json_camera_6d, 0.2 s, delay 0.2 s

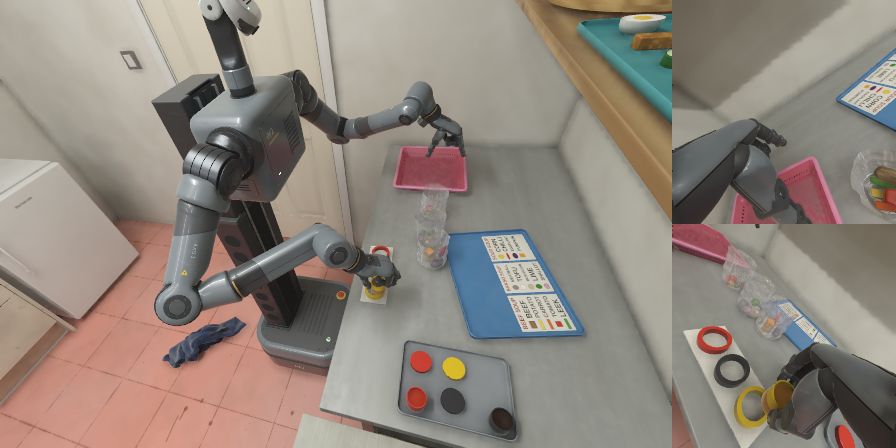R 117 161 837, 13 72 69, 98 -21 4, 36, tips 17 20 124, 26 72 125, 6 72 124, -13 41 59. L 382 -248 1046, 13 71 69, -99 4 15, 69, tips 17 13 122, 29 -101 125, 6 -44 75, -13 -40 66. Base. Camera 780, -13 -71 -69
{"right": {"position": [0.117, 0.161, 0.837], "rotation": [-0.172, -0.665, 0.727, 0.976, -0.214, 0.036], "gripper": 0.036, "thumb": [0.017, 0.020, 0.124], "index": [0.026, 0.072, 0.125], "middle": [0.006, 0.072, 0.124], "ring": [-0.013, 0.041, 0.059]}, "left": {"position": [0.382, -0.248, 1.046], "rotation": [-0.081, 0.699, -0.710, -0.988, 0.036, 0.148], "gripper": 0.069, "thumb": [0.017, 0.013, 0.122], "index": [0.029, -0.101, 0.125], "middle": [0.006, -0.044, 0.075], "ring": [-0.013, -0.040, 0.066]}, "base": [0.000, 0.000, 0.000]}

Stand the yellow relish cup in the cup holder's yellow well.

{"right": {"position": [0.115, 0.161, 0.840], "rotation": [-0.173, -0.666, 0.726, 0.976, -0.213, 0.038], "gripper": 0.021, "thumb": [0.017, 0.027, 0.123], "index": [0.026, 0.069, 0.124], "middle": [0.006, 0.069, 0.124], "ring": [-0.013, 0.041, 0.059]}, "left": {"position": [0.382, -0.248, 1.046], "rotation": [-0.081, 0.699, -0.710, -0.988, 0.036, 0.148], "gripper": 0.069, "thumb": [0.017, 0.013, 0.122], "index": [0.029, -0.105, 0.124], "middle": [0.006, -0.044, 0.075], "ring": [-0.013, -0.040, 0.066]}, "base": [0.000, 0.000, 0.000]}
